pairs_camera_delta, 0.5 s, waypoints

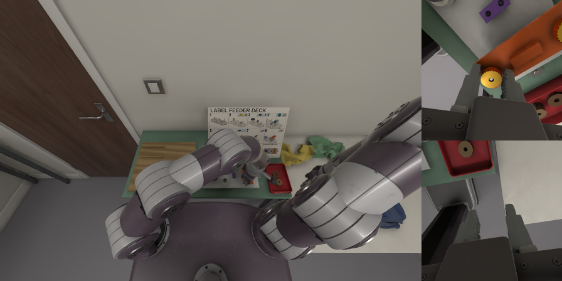R 403 193 645, 1 57 82, 100 -1 0, 39. L 188 197 788, 1 57 82, 74 -56 38, 32. Base. Head 0 55. Camera 1684, 0 -57 -82

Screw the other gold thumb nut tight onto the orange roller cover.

R: position x=+0 y=+0 z=+0 | L: position x=+0 y=+0 z=-1 rotation rx=-0.1 ry=-7.7 rz=-10.7 grip=-32 | base forward=+0 left=+0 turn_left=+0.0 | head pan=+0.1 tilt=-0.1
